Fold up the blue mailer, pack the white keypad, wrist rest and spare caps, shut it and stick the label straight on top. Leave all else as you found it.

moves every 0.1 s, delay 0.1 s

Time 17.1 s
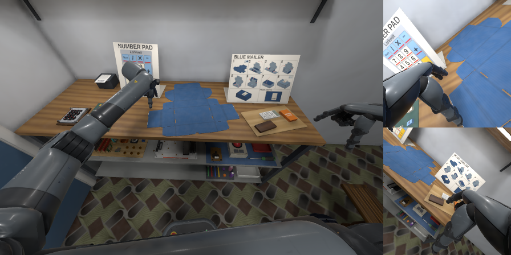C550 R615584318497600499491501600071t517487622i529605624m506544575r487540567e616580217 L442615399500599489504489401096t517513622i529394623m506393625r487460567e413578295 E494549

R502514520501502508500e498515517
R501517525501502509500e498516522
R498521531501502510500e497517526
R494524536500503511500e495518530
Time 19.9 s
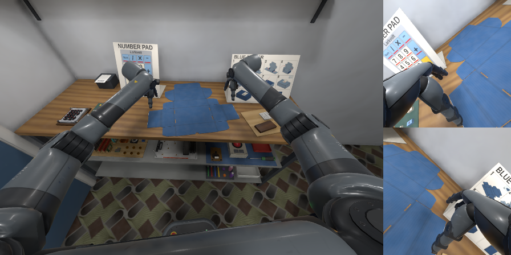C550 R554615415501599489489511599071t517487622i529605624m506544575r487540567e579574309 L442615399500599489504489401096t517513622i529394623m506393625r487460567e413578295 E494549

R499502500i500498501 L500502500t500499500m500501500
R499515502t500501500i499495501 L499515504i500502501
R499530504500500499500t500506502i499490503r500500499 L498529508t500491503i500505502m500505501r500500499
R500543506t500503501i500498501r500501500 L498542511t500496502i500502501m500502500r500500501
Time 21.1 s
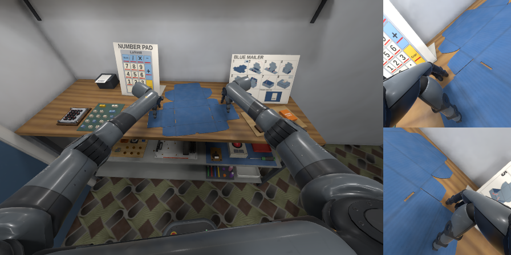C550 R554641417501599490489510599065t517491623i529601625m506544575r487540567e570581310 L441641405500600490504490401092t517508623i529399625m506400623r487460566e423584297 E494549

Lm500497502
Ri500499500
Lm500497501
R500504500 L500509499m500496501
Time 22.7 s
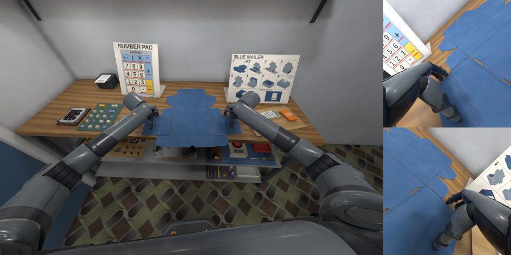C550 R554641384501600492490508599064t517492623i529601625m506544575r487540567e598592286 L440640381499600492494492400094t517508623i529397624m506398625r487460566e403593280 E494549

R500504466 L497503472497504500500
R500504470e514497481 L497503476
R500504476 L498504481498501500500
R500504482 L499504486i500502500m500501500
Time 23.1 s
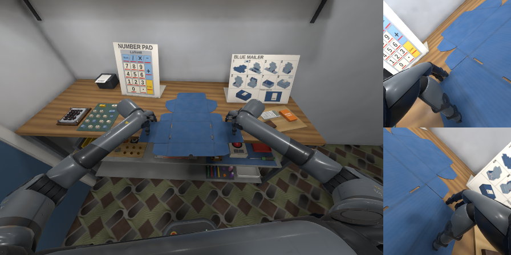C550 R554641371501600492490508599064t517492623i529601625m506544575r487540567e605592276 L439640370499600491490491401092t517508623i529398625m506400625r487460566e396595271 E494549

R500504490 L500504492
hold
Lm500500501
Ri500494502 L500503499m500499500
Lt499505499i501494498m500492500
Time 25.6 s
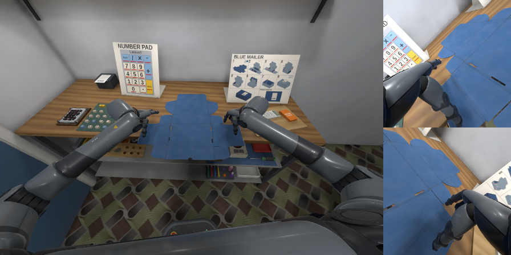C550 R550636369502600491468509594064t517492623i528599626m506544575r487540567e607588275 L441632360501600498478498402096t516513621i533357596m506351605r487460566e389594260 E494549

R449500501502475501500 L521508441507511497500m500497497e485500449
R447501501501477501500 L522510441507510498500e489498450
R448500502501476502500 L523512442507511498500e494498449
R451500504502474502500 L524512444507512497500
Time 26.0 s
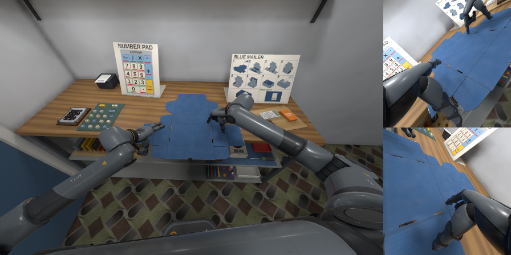C550 R529636369503600495434506575064t517492623i528600625m506544575r487540567e600589284 L451634335505599510463511408096t516513621i533357596m506348602r487460567e382595238 E494549

R457501505502473502500 L524513448507513496500
R471503506502476502500 L525515452507513496500
R486506507502481501500 L527518455505513496500
R497512504501490501500 L527523459505513496500
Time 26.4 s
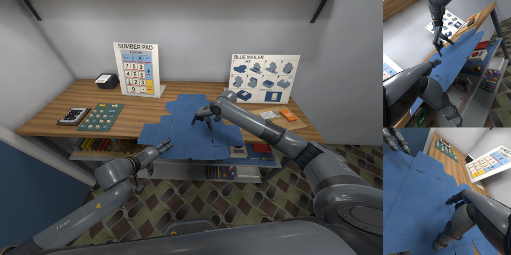C550 R510637371502600498410503544064t517492623i528600625m506544575r487540567e590589295 L461640312513597520447523418096t516513621i533357596m506347601r487460567e383594217 E494549

R500516501 L525529464505513495500
R501516500500500500500 L520535478504511496500
R501514500 L514539492502508498500
R501515500 L511538501501504498500
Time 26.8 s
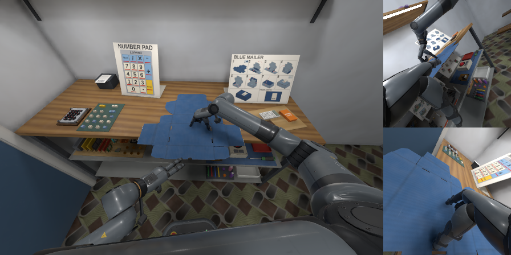C550 R509642373501600500407501536065t517491623i528601625m506544575r487540567e587590297 L472651298522594524435533431096t516513621i533357596m506347601r487460567e386595207 E494549

Rt500501500 L511530507
Ri500500499 L512517513499500500500
L513505519
Ri500501499 L511498523
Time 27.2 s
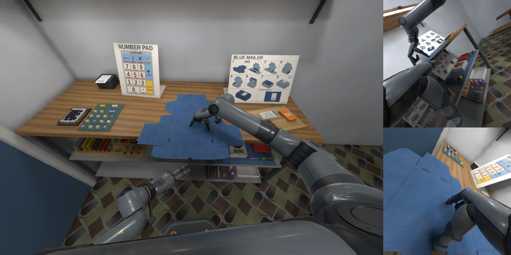C549 R509642373500600501407499536065t517490623i528600625m506544575r487540567e587590297 L478664300524594525433535434096t516513621i533357596m506347601r487460567e392603211 E494549

Rt500503501i500502498 L508494522499500501500
Rt500504501i500502498 L504486515498500502500
Ri500502498 L500477509496500503500
Rt500505501i501504497 L498467508495499504500m500499499
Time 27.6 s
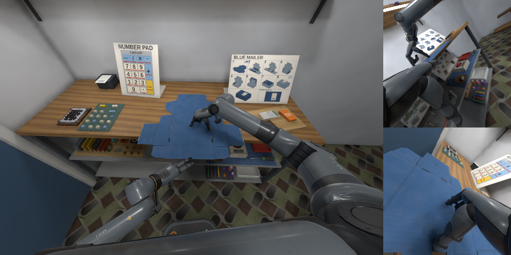C550 R509642373499600501407499536066t517490623i528599626m506544575r487540567e587590297 L481661308523595523432532434096t516513621i533357596m506348602r487460567e393606220 E494549

Ri501506497 L498460510494499505500m500497497
Rt500505501i501506496 L499459517493500506500m500496495
Rt500506502 L499462524493500507500m500494492
Ri500503499 L500469531493500507500m500492490
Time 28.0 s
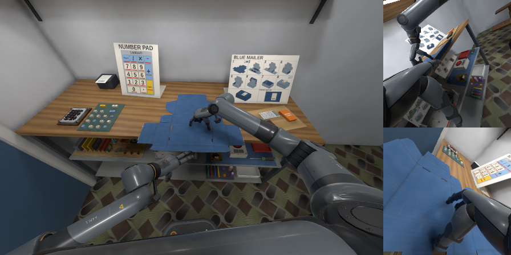C549 R509642374501600500407500536067t517490623i529602623m506544575r487540567e587590298 L480646311515598515430521431096t516513621i533357596m506349604r487460567e387602232 E494549

Ri500501501 L500476535492499508500
Rt500506501i500500502 L500486536493499507500m500491488
Ri500497502 L500495535495499505500m500493490
Ri500496502 L500505530497499503500
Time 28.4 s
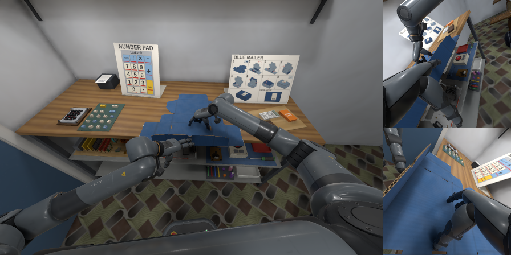C550 R509642373501600500407501536067t516492623i529606623m506544575r487540567e587590298 L480637323503600503429504430096t516513621i533357596m506346600r487460567e388598253 E494549

Ri500495502 L500511524m500498497
Rt501506501i500494502 L499506512499499500500m500503504
Rt501505501i500497501 L499495501m500504505
Rt501508502i500494502m500499499r500500498 L499487490m500504505
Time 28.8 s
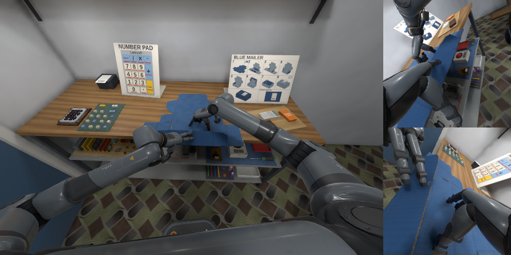C550 R509642373501600500407501536067t516491623i529605624m506544575r487540567e587590298 L480638331501600501428501430096t516513621i533357596m506343595r487460567e391598260 E494549

R502513499t500512503i499487503m500500497r500500497 L499481483m500504505
R502510499t500510503i499489503m500500497r500500497 L499474487m500504505
R502506499t500513503i499486503m500500497r500500497 L499468496m500504505
R503498499t500509502i499490503m500500497r500500497 L501468506m500504505
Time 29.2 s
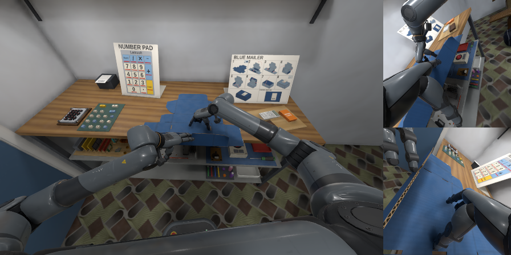C550 R509642373501600500407501536066t516492623i529604624m506544572r487540564e587590297 L480630325500600501429501430096t516513621i533357596m506349603r487460567e389596258 E494549

R505490499t501505501i500493502m500500497r500500497 L501473512m500499499
R508485500t501499500i500499500m500500497r500500497 L501484509m500497496
R509483500t500492498i500504498m500500505r500500505 L500494502
R506490499 Lm500498498
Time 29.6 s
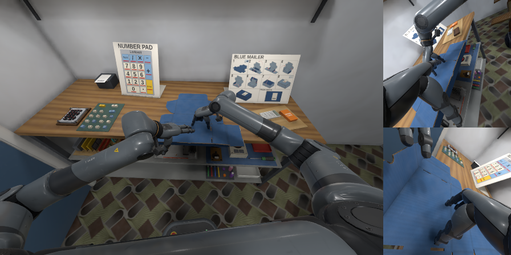C550 R511638372501600499407502536054t517499625i528594627m506544569r487540561e589588296 L480619327500600500429500430096t516513621i533357596m506349604r487460567e389592262 E494549

Rt500495499
Rm500500502
hold
L500501500
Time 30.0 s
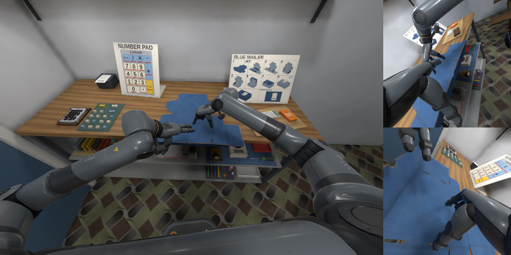C550 R512635372502600499407502536062t516492623i528596626m506544574r487540566e590588296 L480618327500600500429500430096t516513621i533357596m506347602r487460567e389592263 E494549

hold
hold
L500501500
R500500500
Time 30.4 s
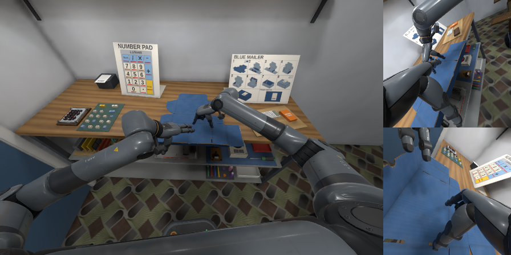C550 R512635372502600499407502536062t517492623i528596626m506544575r487540567e590587296 L480619327500600500429500430096t516513621i533357596m506347602r487460567e389592263 E494549

hold
hold
R515499511501501502500t500507500i500500498 Lt501492502i496533524m500546523
R530499523502503504500t500512499i499495498 L499500502i495547528m500556523
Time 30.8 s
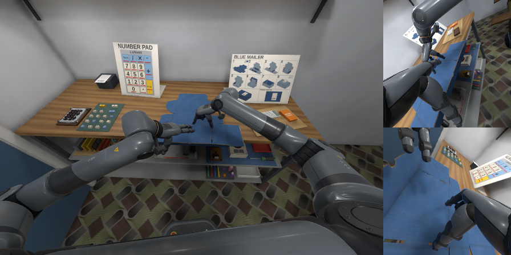C550 R513635373501600499407501536061t517492623i528596626m506544575r487540567e590587296 L480619327500600500429500430096t516513621i533358598m506349603r487460567e389592262 E494549

R541500530502504506500t500512496i499493499 L498498513499500499500
R547501532503504507500t500511490i499491493 L496497527498499498500t500497501i498519507
R549501528504505508500t500511485i499488486 L493497537497499498500m500504500
R546503520504505508500t500508493i499490491 L493496543498500498500t500501500
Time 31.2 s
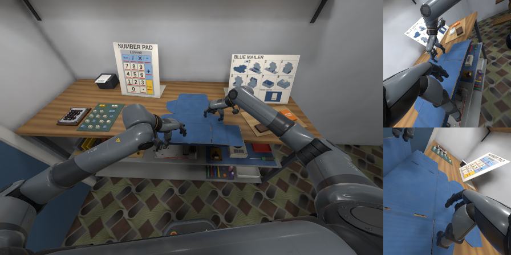C550 R531635386492600504410491542039t517509617i527585622m506544575r487540567e592586295 L478618335502600498429500429085t517505624i528403624m506403625r487460567e389592265 E494549

R534508510503503505500t500508499i499492499m500500498r500500498 L496496545499502498500t500497501i500504501m500503500r500500499
R521512503t500501497i500500496m500500501r500499500 L501499544499506498500t500503499i500500499m500501500r500500501
R510512500t501502499i500498498m500500499r500499500 L511505540501513498500t500499500i500499500r500500501
R504509500t501509498i500491496m500500498r500500498 L519512535503519499500t500491501i500504500m500504500r500500499
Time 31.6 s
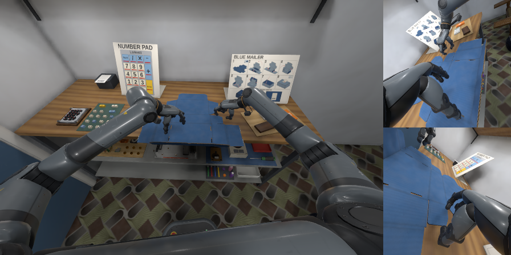C550 R543639390486599507412484545027t517516610i527577613m506544575r487540566e594587293 L478617354505600495425500434083t517505624i528405625m506405625r487460567e395588276 E494549

R502506499t500498499i500501498m500500501r500501501 L519525525504519500500t500498500i500499500m500499500r500500499
R501502499t500503499i500498499m500500499r500501500 L513536514503516500500r500501500
Rt499496498i500504498m500500502r500500502 L506541505502509500500r500500501
Rt500496498i501503498m500500501 L501539500i500499500
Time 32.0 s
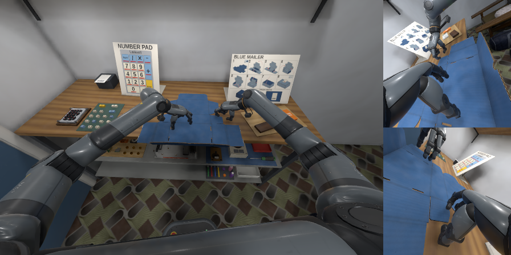C550 R544641390486599507412484545023t518519609i526574611m506544574r487541566e594588292 L484629363504600498410503456081t517502624i528404625m506404625r487460566e405588285 E494549

Rt500496499 L500532499
R500501500 L500524499
R500506500 L500518499
R499512500 L499518499t500499500
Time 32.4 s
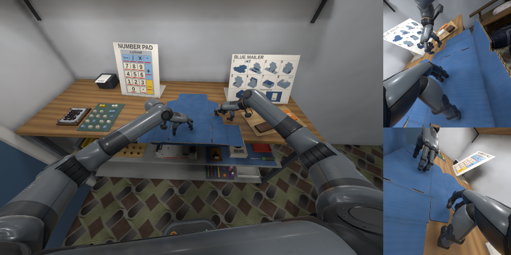C550 R544641390486599507412484545029t517515608i527578609m506544575r487540567e594588293 L485641364504600499410503456084t517505624i528403625m506404625r487460567e408593284 E494549

R497514501 L497519499
R494512503 Lt501496501
R491508504 L496518499t501495501
R488507503 Lt501494501m500498501
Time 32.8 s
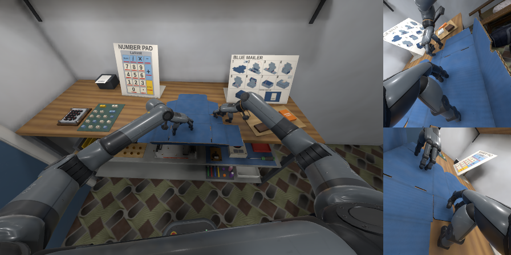C549 R543645391486599508412484544029t517515608i527578609m506544575r487540567e592589294 L485641365503600499410503456086t516506623i528403625m506404624r487460567e409593286 E494549

R487507503t500499500
R487506502e499500501 Lt502493501
R490501502500500502500 Lt502492501
R494496502501500505500
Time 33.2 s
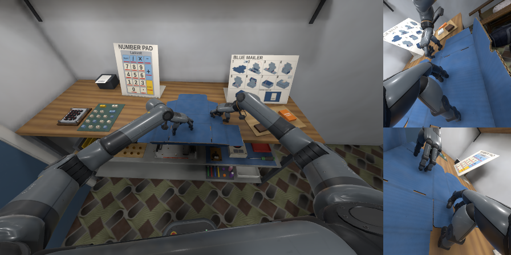C549 R539645391487599508412485545030t516514608i527578609m506544575r487540567e591589295 L485641365503600500410503456086t516506623i528403625m506404624r487460567e409593286 E494549

R495490502503500507500t502501500 Lt502491502
R495484502503501507500t503501500 Lt502490502m500497502
R492481502504500508500t504502499
R488481502504500508500 Lt502489502
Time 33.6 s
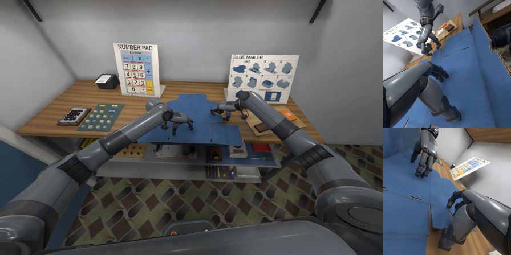C549 R538639391478597512414475544031t515513609i527578609m506544575r487540567e593590293 L485641365503600500410503456086t516506623i528403625m506404624r487460567e408593286 E494549

R482482502502500506500t504503499 Lt502489502
R476485502t504503499 Lt502488502m500497501
R466491503499499501500t505503499
R460500503498498499500 Lt502487502
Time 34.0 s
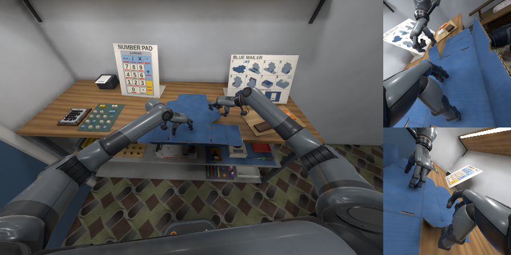C549 R532629391472595516415468543030t516514608i527578609m506544575r487540567e594589293 L484641365503600500410503456085t516506623i528403625m506404625r487460567e408593286 E494549

R458510503497496499500 Lt503487502m500497501
R465518502497496499500t504498501 L498519500
R483519502t503494502 L499519500t503488501
R496504504t501496501 Lt502492501m500498500
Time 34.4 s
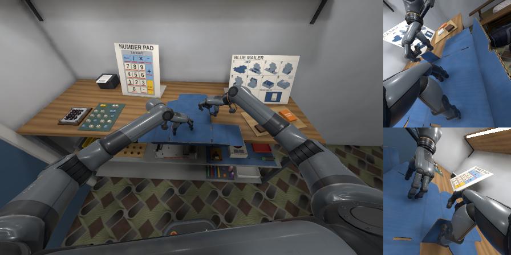C549 R518630390474596511412472539027t520517607i527578609m506544575r487540567e589589297 L486641365503600499410503456084t517504624i528403625m506402625r487460567e409593286 E494549

R501501502t499497501 L499519499t500492501i500503500m500501500r500500499
R501502503 Lt500490502i500505501m500504500r500500497
Rt498499500 Lt500492501i500503500m500503500
Rt498500500 L498518499499501498500t500493501i500500501m500502500r500500497
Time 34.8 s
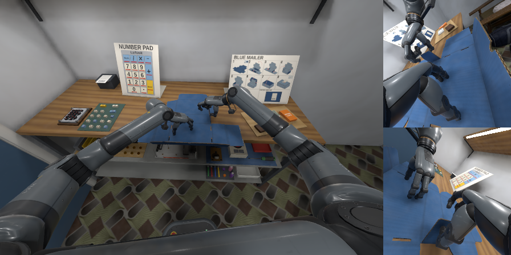C549 R518630391474596512413471539031t520513608i527578609m506544575r487540567e588590297 L485641365503600499410502456084t516505623i528407625m506403624r487460565e409593286 E494549

Lt500493501i500498500m500500501r500500497
R498502502 L497518498t500494501
R497502502500500499500t499501499 L496518498499500498500r500499499
R498502503t499501500i500501501 Lr500499501
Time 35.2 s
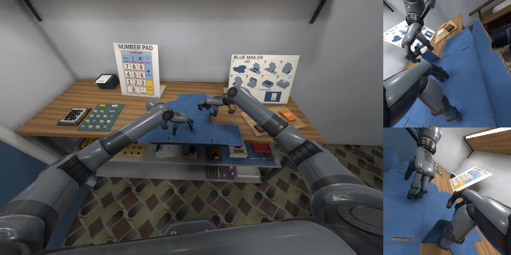C549 R518630390474596512413471539031t518513608i527578609m506544575r487540567e588590297 L485641365503600499410503456085t517507623i528406625m506404624r487460562e409593286 E494549

Rt500499504i500505507m500500507 Lr500500501
Rt500491512i501514514m500507526 Lr500500501
Rt500481514i502522513m500532544
Rt500477509i502521506m500556540
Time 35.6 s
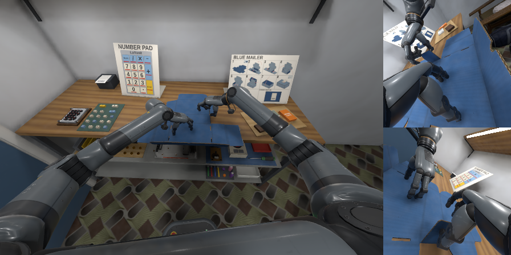C549 R518630391474596512412472539043t517508617i528589621m506546594r487540567e587590297 L485641365503600499410503456085t517507623i528405625m506404624r487459563e409593286 E494549

Ri501511501m500550521
Ri500504499m500532504
Rt500496499m500514499
Rt500498500
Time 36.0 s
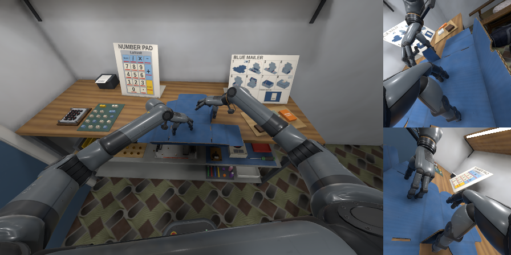C549 R518630391474596512412472539096t517488622i529606624m506603625r487540567e587590297 L485641365503600499410503456085t517506623i528405625m506404624r487459563e409593286 E494549

Lr500500501
Rt500504501i499492501m500496500 Lt500495501i500499499m500499500
R499499504t500505502i499490502m500495500 L497518498499500499500
R499497505t500501500i499492501m500495500 Li500499500
